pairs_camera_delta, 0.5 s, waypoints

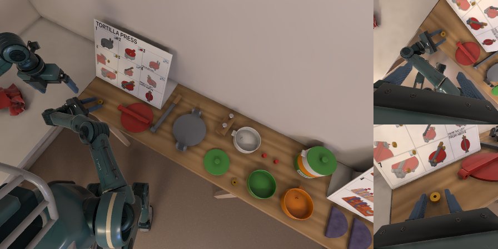R -463 -113 996, 66 -38 64, 67 70 -27, 44. L -471 -128 714, -2 37 93, 100 0 2, 110. Base. Camera 923, 2 -37 -93

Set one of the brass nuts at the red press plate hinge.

R: position x=+2 y=-3 z=+15 rotation rx=-0.8 ry=-0.9 rz=+0.3 | L: position x=+0 y=+0 z=+0 | base forward=+0 left=+0 turn_left=+0.0
